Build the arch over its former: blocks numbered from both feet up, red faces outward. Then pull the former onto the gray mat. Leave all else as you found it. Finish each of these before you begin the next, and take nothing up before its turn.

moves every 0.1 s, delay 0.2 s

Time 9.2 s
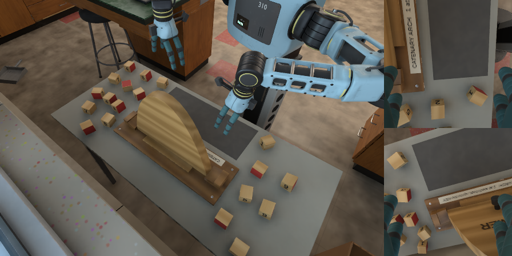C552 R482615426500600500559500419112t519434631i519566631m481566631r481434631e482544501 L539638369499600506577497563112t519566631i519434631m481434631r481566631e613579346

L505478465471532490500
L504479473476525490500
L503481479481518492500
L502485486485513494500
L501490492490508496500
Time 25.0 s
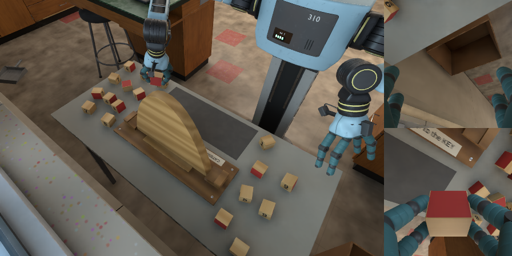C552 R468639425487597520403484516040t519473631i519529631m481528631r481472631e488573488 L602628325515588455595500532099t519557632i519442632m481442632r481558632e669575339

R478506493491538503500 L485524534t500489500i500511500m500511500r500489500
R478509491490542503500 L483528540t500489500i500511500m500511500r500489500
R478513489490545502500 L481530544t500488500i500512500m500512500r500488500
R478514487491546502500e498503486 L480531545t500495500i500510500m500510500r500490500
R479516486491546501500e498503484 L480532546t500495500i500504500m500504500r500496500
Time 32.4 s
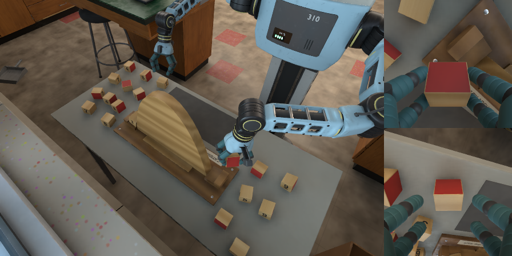C552 R468668474487593467592500462055t519464631i519536631m481536631r481464631e531597541 L533661346489599505404490474040t519528631i519472631m481472631r481528631e616605343

L478505487513459501500
L477512492511464500500
L480518497508473500500
L485521502504484500500
L491518504
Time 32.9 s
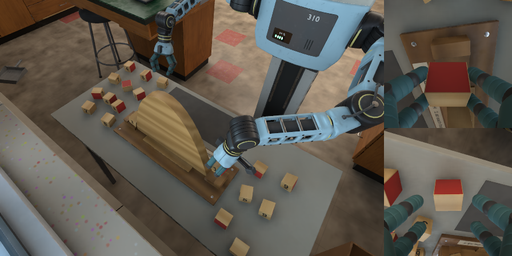C552 R468668474487593467593500462055t519464631i519536631m481536631r481464631e531597541 L523664341483597515433499426040t519528631i519472631m481472631r481528631e608607348

hold
L499504502
hold
hold
hold
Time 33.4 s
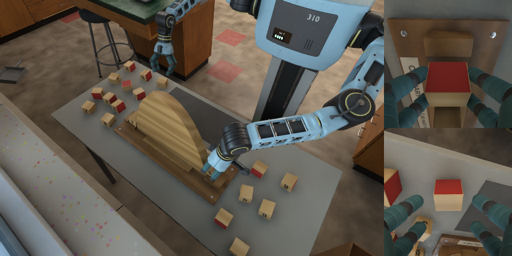C552 R468668474487593467593500462055t519464631i519536631m481536631r481464631e531597541 L521669342482597515438500422040t519528631i519472631m481472631r481528631e605608351

R500504498 L500505501500501500500
R499510495e493504497 L499510502
R498519492e487505494 L499513502
R497524490500500501500e485505493 L500512501
R497526490 L501508501500501501500
R498525491 L502505500t500493499i500510498m500510498r500490498
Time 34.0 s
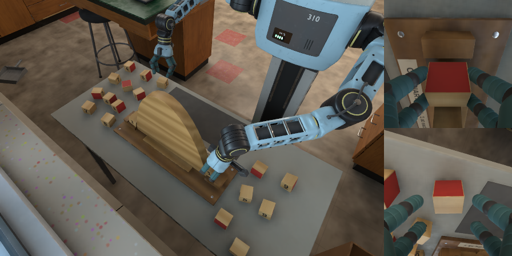C552 R468671472487593467592500462055t519464631i519536631m481536631r481464631e529598540 L520672342482597515437500422040t519528631i519472631m481472631r481528631e604609352

R499521494 Lt500498499i500503499m500503499r500497499
R501516497t500506500i500494500m500494500r500506500e488495495 L501501500500500500500t500501500i500499500m500499500r500501500
R501510499t500512500i500488500m500488500r500512500e490493496 Lt500503500i500497500m500497500r500503500
Rt500512500i500488500m500488500r500512500e492492497 Lt500505500i500495500m500495500r500505500
R501501500t500512500i500488500m500488500r500512500 L502500500t500514500i500487500m500486500r500514500
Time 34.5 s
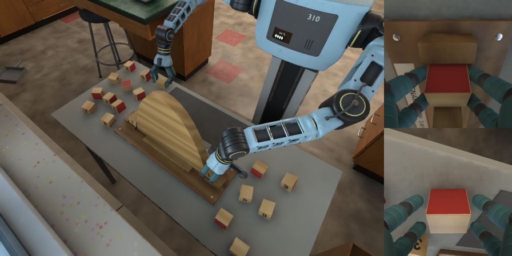C552 R466682469486593467593500462051t519467631i519534631m481534631r481466631e522597537 L520674342482597515437500423043t519529631i519470631m481470631r481529631e604610353

Rt500501499i500497499m500497499r500502499 Lt500512500i500489500m500488500r500512500
Rt500505499i500491498m500492498r500507498 Lt500508500m500492500r500508500
R501501500t500508497i500486496m500487496r500512496 Li500497500
Ri500485496m500486496r500514496
Rt500509498m500487497
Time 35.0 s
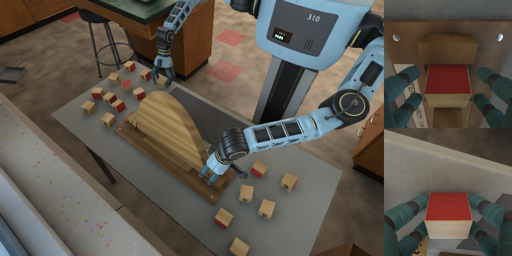C552 R466683469486593467593500462041t519472631i519529631m481529631r481472631e521596536 L520674342482597515437500423067t519542631i519458631m481458631r481541631e604610353

R501495500r500513497 L502494500
R501485500i500486497 L503486499
R501471499 L508475497500503500500
R501457498500499500500e512500506 L515464495499508499500
R497452486502492501500 L524463495499518498500
R489455467506482503500 L531470498499529497500
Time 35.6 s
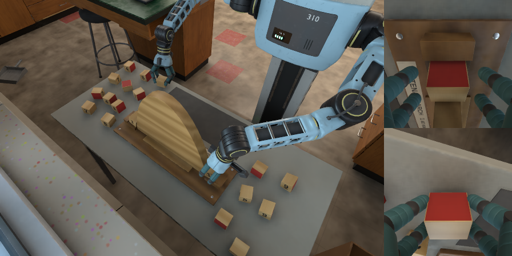C552 R466677469486593467593500462040t519472631i519528631m481528631r481472631e523595538 L521669342482597515435500424068t519542631i519458631m481458631r481541631e607608350

R482465448510472504500 L534482500499537496500t500494500i500505500m500505500r500495500
R477474435512465505500 L536491501500541496500
R475480429512462504500 L536497502501543496500m500505500r500495500
R476481428511460504500 L537501503503543497500i500503500m500503500r500497500
R476481427510460503500 L537505503504544497500t500494500i500509499m500509499r500491499
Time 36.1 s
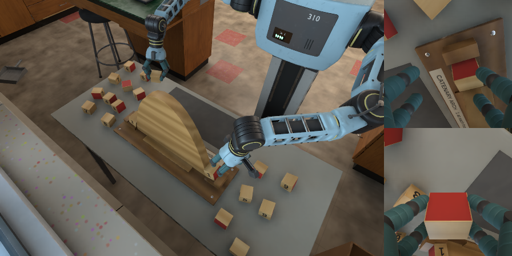C552 R460662452492596474600507494040t519472631i519528631m481528631r481472631e504591524 L534660341493598518409502459059t519537631i519462631m481462631r481538631e614604344

R476482428510459502500e457482414 L536508503506543497500t500500501i500501500m500501500r500499500
R475482427509459501500e466484407 L535511503507543498500t500501500
R475483428508459500500e478486403 L534514502508543498500
R481490433506464500500 L532515502509541499500
R489502443504471500500 L530514502509537499500
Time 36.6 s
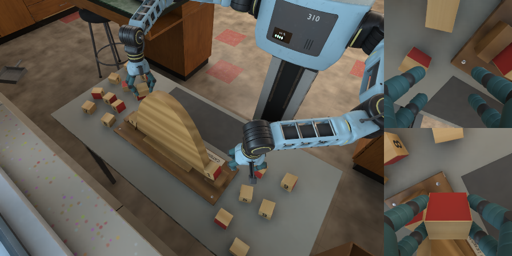C552 R450656425501599486588505547040t519472631i519528631m481528631r481472631e488585497 L547662342508597523401505514053t519535631i519465631m481466631r481534631e619605342

R498514458503480500500 L525511503509530499500
R503520475501489501500 L519508502507522499500
R505517488 L513505502504514500500
R504510497 L507502501502507500500
hold
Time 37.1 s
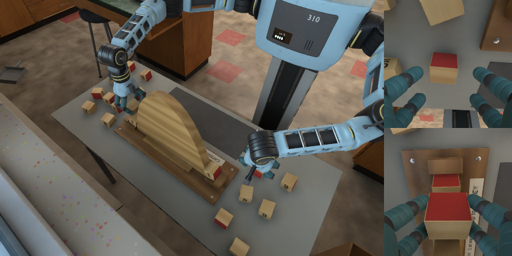C552 R446658402507600495562499578040t519472631i519528631m481528631r481472631e486587465 L559668342523594527422501562056t519536631i519464631m481464631r481535631e622607341

hold
R501500501
hold
hold
hold
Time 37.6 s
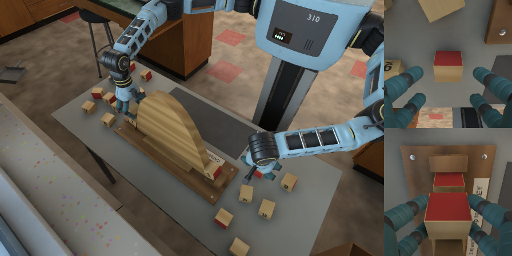C552 R446661401506600494562500578040t519472631i519528631m481528631r481472631e486587466 L560668343524593527424500565056t519536631i519464631m481464631r481535631e622607341

R502504500 L503505503
R503509500501500500500 L505511505
R503513500 L507520507
R503512500 L509525509
R502508501 L509527509
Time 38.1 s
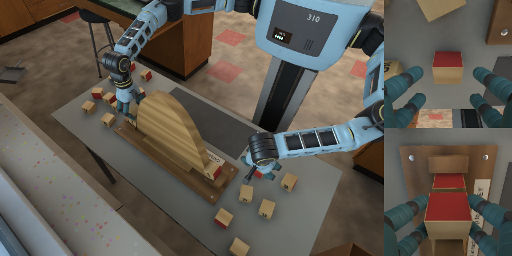C552 R446663401506600495562500578040t519472631i519528631m481528631r481472631e486588465 L561671344524593527424500565056t519536631i519464631m481464631r481535631e623609341

R501504501t500507499i500489498m500490498r500510498 L508526508
Rt500502499i500496499m500497499r500503499 L506522506500501501500
Rt500499500i500501500m500501500r500499500 L504517503t500494500i500506500m500506500r500494500
Rt500497500i500503500m500503500r500497500 L502511501t500488500i500512500m500512500r500488500
Rt500495500i500505500m500505500r500495500 Lt500488500i500512500m500512500r500488500
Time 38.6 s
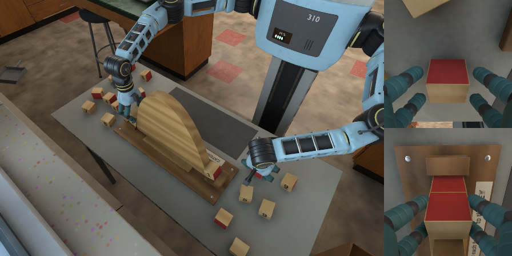C552 R446666401506600495562500578042t519471631i519530631m481529631r481471631e486590464 L563682347524593527425500566055t519535631i519465631m481465631r481535631e625613342

Rt500486500i500514500m500514500r500486500 L501502500t500488500i500512500m500512500r500488500
Rt500488500i500511500m500511500r500488500 Lt500499500i500504499m500503499r500497499
Rt500492500 Lt500496499i500509498m500509498r500492498
Rr500497500 Lt500493498i500515496m500515496r500487496
Ri500501500m500501500 Lt500491497i500515496m500515496r500486496
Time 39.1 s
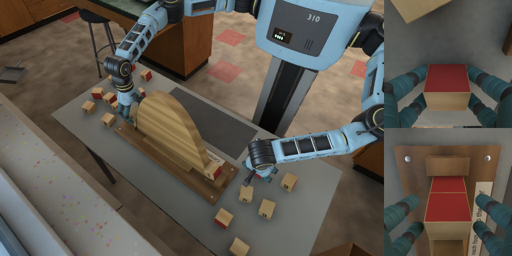C552 R446666402506600495562500578067t519458631i519541631m481541631r481459631e486590464 L563683347523593527425500566041t519528632i519471632m481471632r481528632e625614343

hold
R501494501 L501495501
R501484501 L501485501t500492498
R499469500500495501500 L502469500500499500500
R496454497501488502500 L505453499499498500500
R493449491503477502500 L516444496496492500500
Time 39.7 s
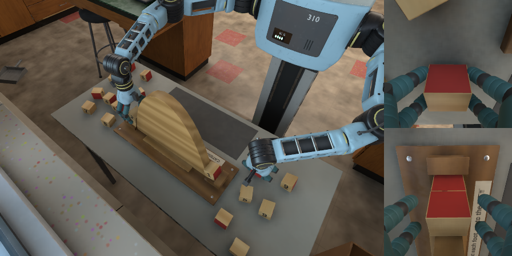C552 R446662401506600495562500579068t519458631i519542631m481542631r481458631e486588465 L563679347523593527425500566040t518528631i519472631m481472631r481528631e625612342

R490453484504466502500 L533443491491482500500
R490460481505459502500 L549446485487472500500
R493465482506455502500 L561450482485465501500
R497468488506453502500 L566452481484462502500
R502469495506453501500 L568453481485461503500
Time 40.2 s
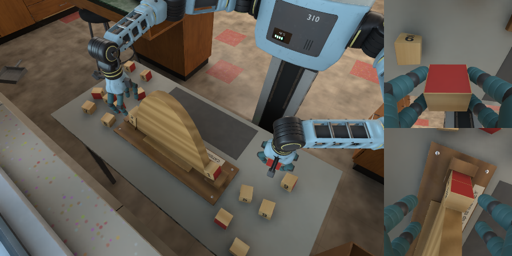C552 R441643396504600503519496598068t519458631i519542631m481542631r481458631e490583452 L576657342515597519410506542040t518528631i519472631m481472631r481528631e645603336

R507470503506453500500 L566455482486461503500
R512471510507453498500 L562457483488463504500
R515472515507454497500 L553464486490469504500
R517475517507458496500 L540473489493476503500
R516479516507465496500 L526483493496484502500
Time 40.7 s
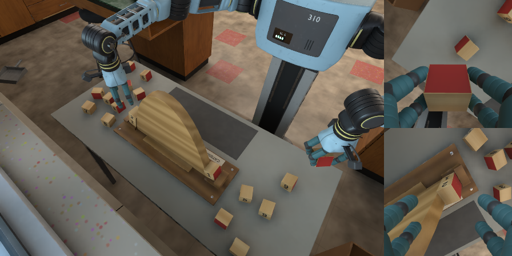C552 R444631397499599513453488587068t519458631i519542631m481542631r481458631e491577450 L602639334502600504401502489040t518528631i519472631m481472631r481528631e677592341

R512484513506473497500 L513490496
R508490509504483497500
R504495505502491498500
hold
hold
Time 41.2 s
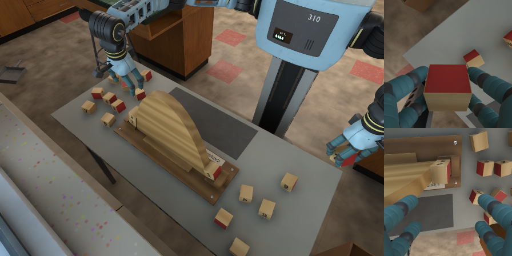C552 R448624401497598520424485563068t519458631i519542631m481542631r481458631e490573456 L609634332500600500403500475040t518528631i519472631m481472631r481528631e683590345

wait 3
R501500502 L500500502
hold
R500500502
hold
hold
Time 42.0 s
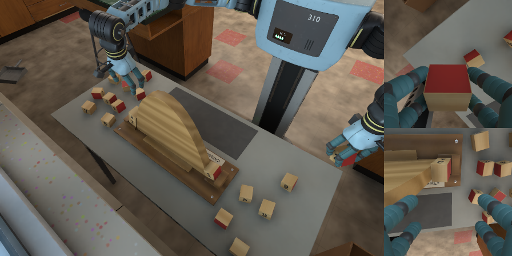C552 R449624401497598520423485562068t519458631i519542631m481542631r481458631e490573456 L609634332500600500403500475040t518528631i519472631m481472631r481528631e683590345

hold
hold
B505495496
B512485488
B521474480
B528465473
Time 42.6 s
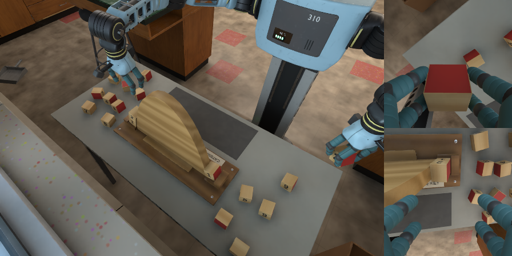C552 R447624403497598520424485563068t519458631i519542631m481542631r481458631e487573457 L607634332500600500403500476040t518528631i519472631m481472631r481528631e678590344

B534458467
B537453463
B539451462
R503498502 B539451462
B537453463
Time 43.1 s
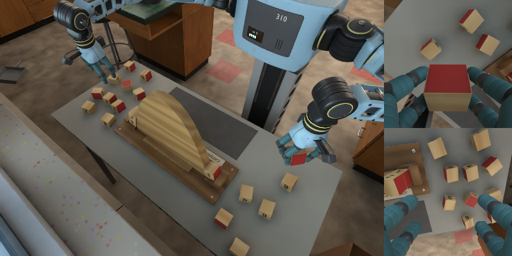C552 R414625423500598520431485571068t519458631i519542631m481542631r481458631e459573474 L565635334500600500401500487040t518528631i519472631m481472631r481528631e636590338

B533458467
B527465473
B520475480
B512485488
hold
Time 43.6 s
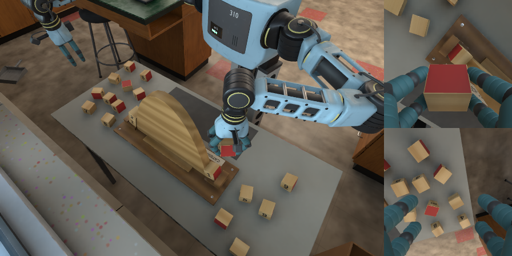C552 R383625448503598520440486579068t519458631i519542631m481542631r481458631e437573492 L522634342501600500400501499040t518528631i519472631m481472631r481528631e597590337

hold
hold
hold
hold
hold
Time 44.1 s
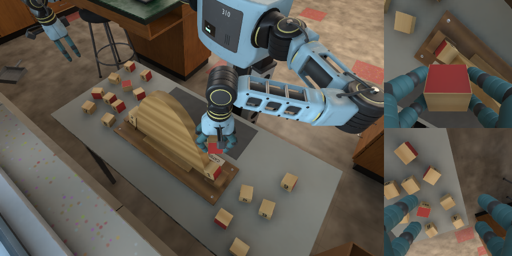C552 R382624451502598520441485580068t519458631i519542631m481542631r481458631e435573493 L519634343500600500400500501040t518528631i519472631m481472631r481528631e595590337

hold
hold
hold
hold
hold
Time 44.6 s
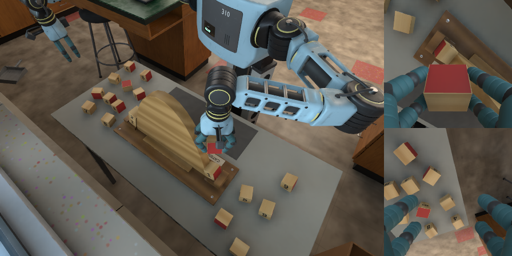C552 R381624451502598520441485580068t519458631i519542631m481542631r481458631e435573493 L519634343500600500400500501040t518528631i519472631m481472631r481528631e594590337

R502507500501496499500t500505500i500495500m500495500r500505500 L501503501500495500500
R504515499501491498500 L502506500500489501500
R507528498502483497500t500505500m500495500r500505500 L504512499501480501500
R509539497503476495500t500505500i500495500m500495500r500505500 L505517498502473502500
R511551495504470493500t500505500i500495500m500495500r500505500 L505522498503466502500
